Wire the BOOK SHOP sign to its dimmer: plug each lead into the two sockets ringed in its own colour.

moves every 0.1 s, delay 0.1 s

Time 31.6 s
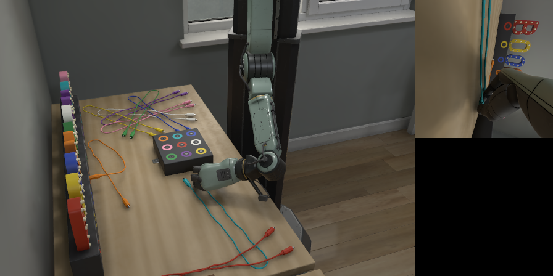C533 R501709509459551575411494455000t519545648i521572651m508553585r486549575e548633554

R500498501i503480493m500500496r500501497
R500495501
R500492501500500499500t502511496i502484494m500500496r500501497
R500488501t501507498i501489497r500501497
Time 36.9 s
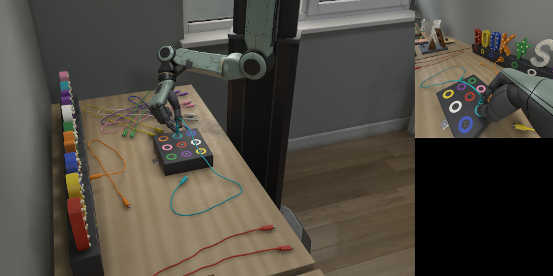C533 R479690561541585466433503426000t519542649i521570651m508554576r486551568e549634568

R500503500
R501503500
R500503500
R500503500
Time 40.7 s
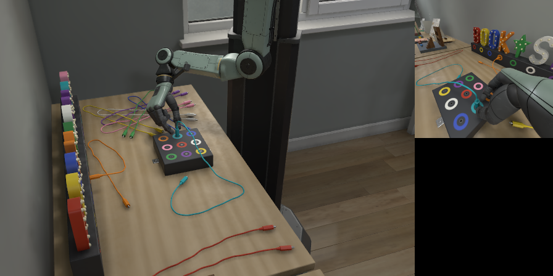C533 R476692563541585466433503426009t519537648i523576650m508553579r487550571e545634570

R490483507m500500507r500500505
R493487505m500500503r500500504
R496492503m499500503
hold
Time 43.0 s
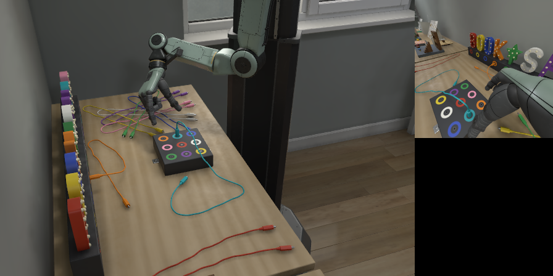C533 R470679564541585468432505427066t519498650i519614650m508553589r487548580e542633571

R484499452508509500500t500503498i500490499
R483500450508509502500t500506500i500490494
R484500450506509503500t500508500i501490488
R484500449504509505500t500509495i502491484
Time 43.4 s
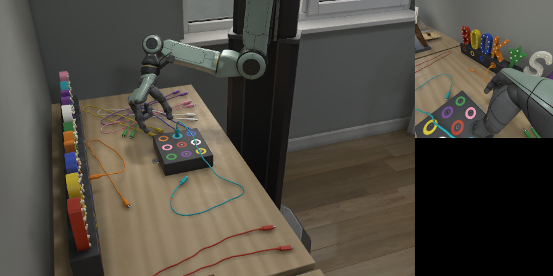C533 R463679544539588474424515436053t520504648i519600648m508553589r487548580e545634569

R483500449503508507500t501511488i503491487
R483500449501506507500t502510484i502491493
R483501449500505507500t502509485i501491498
R483503449499504507500t501509491
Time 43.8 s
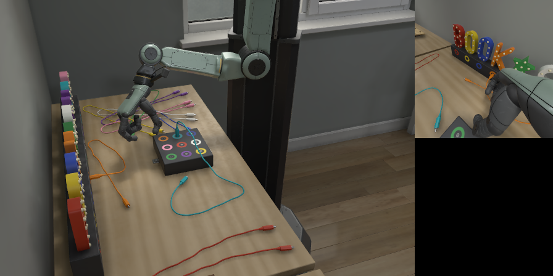C533 R455679522530592476417512446032t521518637i522587631m508553589r487548580e545634568

R483506449497503507500t500510496i500495500
R483512450497503506500t500509499i501495500
R485522457497502504500
R489536470498501503500t500501500
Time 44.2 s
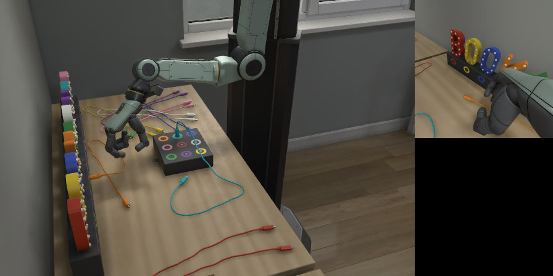C533 R447682500521594473414504449017t522530629i523580631m508552589r487548580e539633566

R494544483498501503500t500501500i500499500
R497541493t500502500
R499533498t501501500
R500522500t500502499i500496499m500500499r500500499
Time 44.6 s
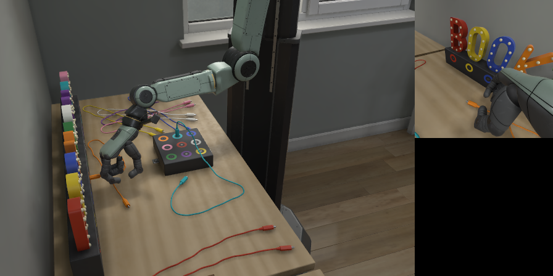C533 R444698491518594471413501450013t522533629i524577631m508552589r487548580e534633563

R500513501t500502500i499500500m500500501r500500501
R500506501i500501500r500500501
R500503500m500500501
hold
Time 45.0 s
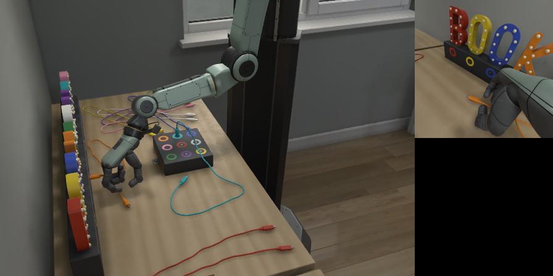C533 R443705491517594470413500450010t522535629i523577631m508552590r487548580e533632562

Rr500500499
hold
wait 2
R500501495
R500503490
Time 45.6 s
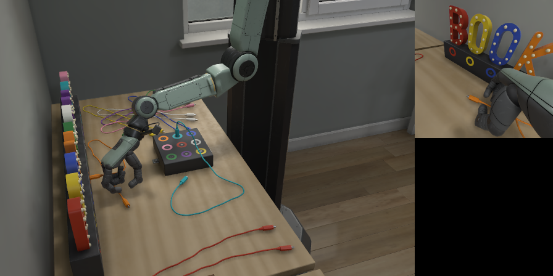C533 R444705491517594470413500450010t522536629i524577631m508552590r487548579e533632562

R500506487
R500509486
R500510489500501500500
R500511494
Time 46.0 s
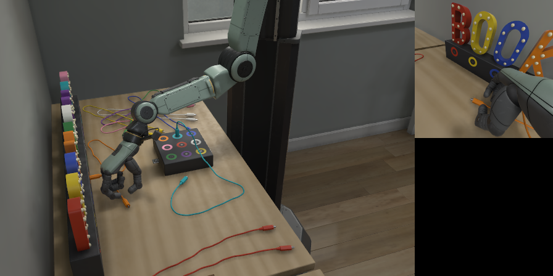C533 R444708485517594471413500450010t522536629i524577631m508552590r487548579e531632560

R501511498
R500509500
R500507500
R500505500
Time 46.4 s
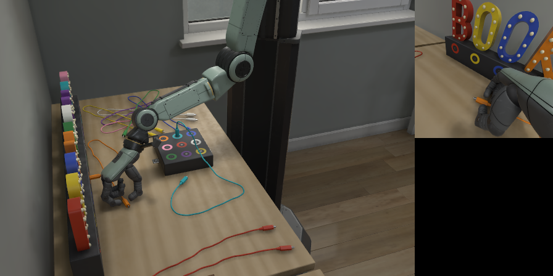C533 R444713484517594470413500451010t522536629i524577631m508552590r487548579e529631559

R500503500
hold
hold
Rt500503500i500497500
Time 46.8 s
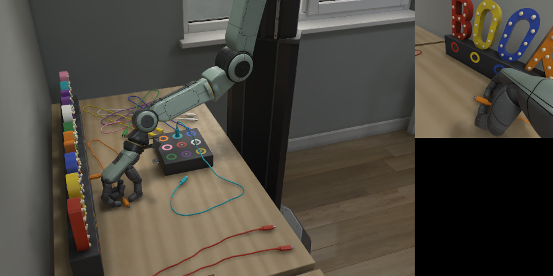C533 R443713484517594470413500451010t523536628i524577630m508552590r487548579e528631558

Rt499504500i500495500
hold
R501502500i501495500
Ri501495500
Ri501495500
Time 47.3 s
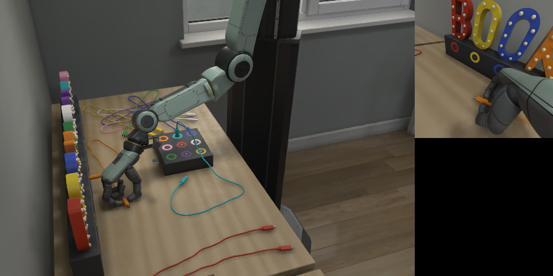C533 R443714484517594470413500451004t522539628i524572630m508552590r487548579e529631558

Rt500502501i500495500
Rt500502499i500497498m500500499
Rt501509496i501492495m500500496r500500497
Rt502516492i503486491r500500496
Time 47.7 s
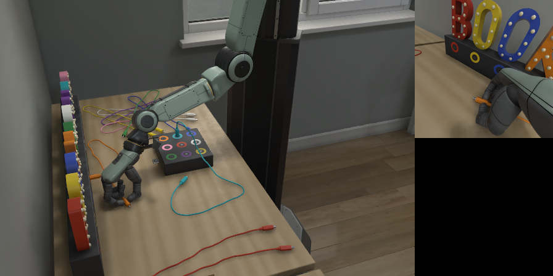C533 R443713484517594470413500451002t522539628i524568631m508552590r487548579e529631558

Rt502517492i503485491m500500496
Rt502518492i503484491m500500496r500500497
R500500500m500500496r500500497
R500498500i502484491m500500496r500500497
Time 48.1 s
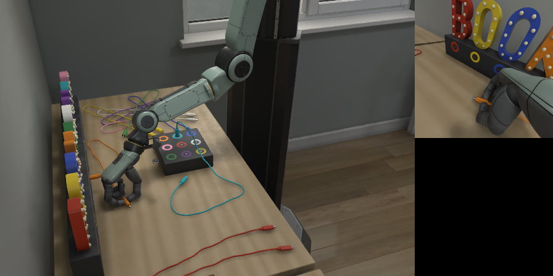C533 R443714484517594470413500451000t523541627i526567629m508552584r487548575e529631558

R500495500m500500496r500501497
R500492500t502514493i502487493m500500496r500501497
R501489500t502509496i502491496m500500497r500501497
R500486500t501507497i498493497m500500497r500501497
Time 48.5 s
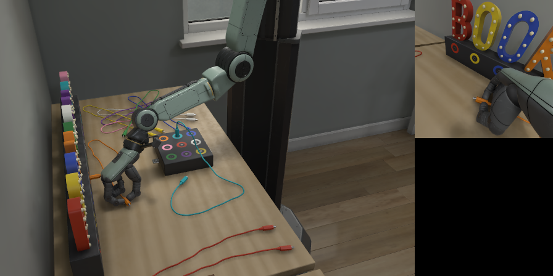C533 R443712484517594470413500451000t522542628i528567630m508553579r487549571e529632559

R500482500501500500500t502508496m500501497
R500477500503501500500i499493496r500501498
R501471500506502501500i502492495m500501499r500502499
R501464501510503502500t502511495i502490494
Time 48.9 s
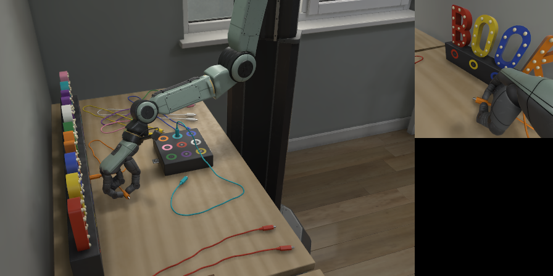C533 R444704484516595472413501452000t522541628i524567631m508553575r486550568e532632560

R501460502514504503500t503513494i502488493
R501458503516505504500t503515493i502487492
R503460507516506504500t503516492i503485491
R505465514517506503500t503518491i504484490
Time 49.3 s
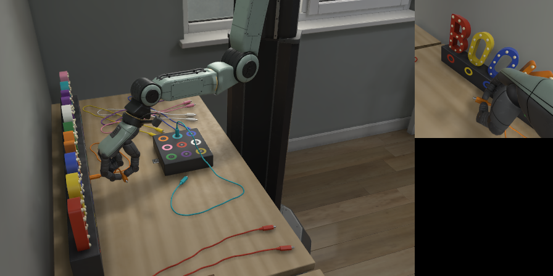C533 R444687486511599489409505458000t522542628i525567631m508554575r486552567e533632559

R507472521518505503500
R509479526517505503500t503519490i504482489
R511485528517505503500
R511489529518505503500
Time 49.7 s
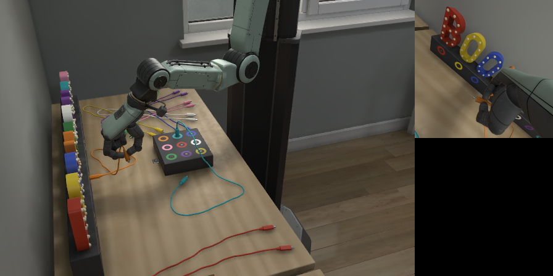C533 R447675495505599513406509468000t522542628i525567631m508554575r486552567e534632557

R510493530518506503500
R510496530518506503500
R511498530518505503500
R511499530518505503500
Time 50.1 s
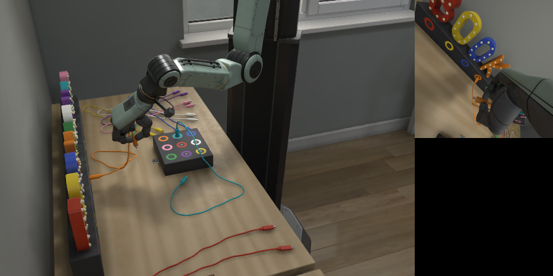C533 R451670509503593537403511479000t522542628i525567631m508554575r486552567e537633558

R511500531518505504500
R511501531518506503500
R511501531518506503500
R511500530517505503500
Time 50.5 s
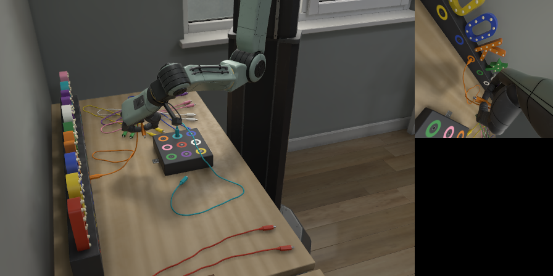C533 R457670524502580559401510490000t522542628i525567631m508554575r486552567e540633560

R511502531517505503500
R512503533517506504500
R512506533518506504500
R511512533517505503500t503517491i504484491
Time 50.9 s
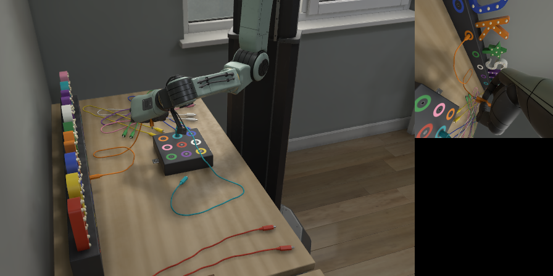C533 R462669538504563577400506501000t522542628i525567631m508554575r486552567e543633563

R509520528516505503500i503484491
R506528520515505503500t502512494i502488494m500501499r500500499
R504533514514505503500i502489494m500501500
R502531515511504503500t502514493i503487493
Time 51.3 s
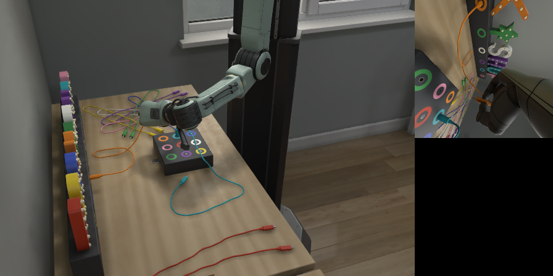C533 R466677551509543590400500510000t523542628i525567631m508554575r486552567e544633565

R502525517508502502500t502515492i503485491m500500501
R502518513t503517491i503483490r500500501
R501512506500500500500t503519490i500482489
R500507502t503517491i502484490
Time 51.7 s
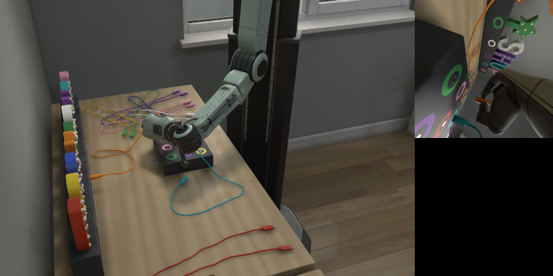C533 R467688558511531595401495513000t522542628i526567631m508555576r486552567e542633562

R500503500t502513493i502488493m500500499r500500499
Rt502509496i502492496
hold
hold
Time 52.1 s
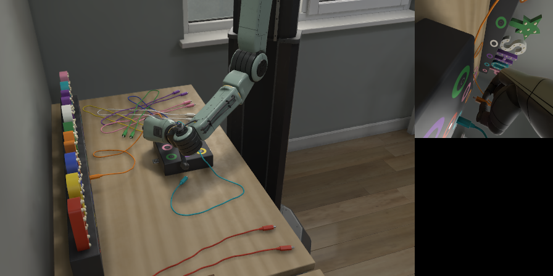C533 R467689558511531594401495513000t523542628i524567631m508555575r486552567e541633562

Ri501491495m500500501r500500501
hold
hold
hold
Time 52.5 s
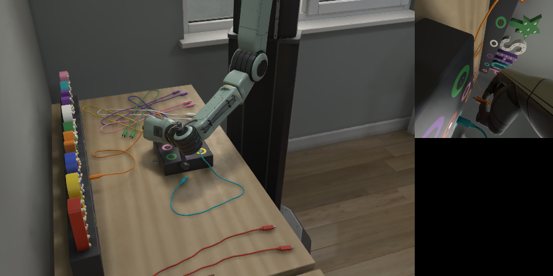C533 R467689558511531594401496513000t523542628i524567631m508555575r486552567e542633562

R501502500502500500500
R501504501504500499500
R500504500505500499500
R499504499504500499500
